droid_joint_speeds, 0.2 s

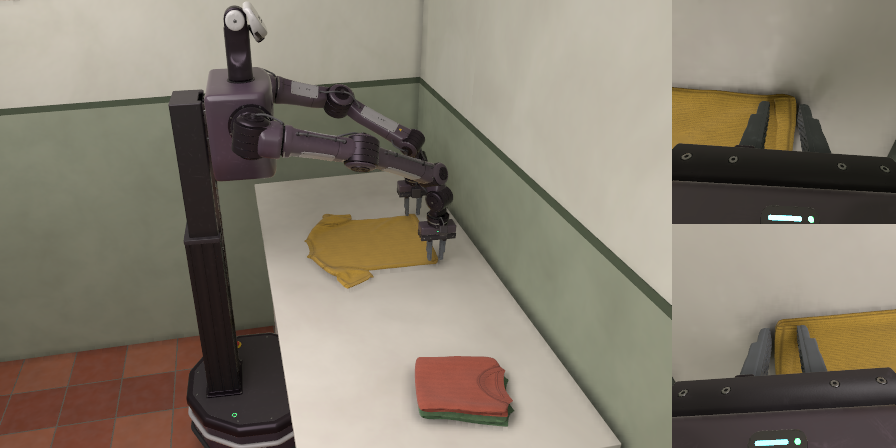R joints 80 4 -127 34 -58 23 41, 622 -151 26, 0 0 -100, -100 0 0, 27. L joints 79 4 -125 34 -59 22 39, 622 152 26, 0 0 -100, 100 0 0, 30. Torso joints 802. Base. Camera 109 -1750 1087, 11 86 -49, 99 -13 -2

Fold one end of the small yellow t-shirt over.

[-0.07, -0.18, -0.14, -0.36, 0.00, 0.23, -0.08, 0.64, -0.07, -0.18, -0.14, -0.36, 0.00, 0.22, -0.08, 0.63, 0.000, 0.000, 0.000, 0.00]
